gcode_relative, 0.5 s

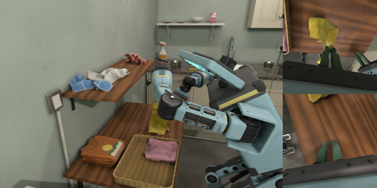R 420 -262 878, 42 48 -77, 91 -17 38, 14. L 489 -52 997, 1 -18 -98, 0 -98 18, 7. Base. Camera 321 1062 1491, 24 -90 -37, -97 -26 -1

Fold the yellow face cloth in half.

T2 G91 G1 X-0.3 Y-34.7 Z-35.1 A0.0 B0.0 C0.0 S7.8
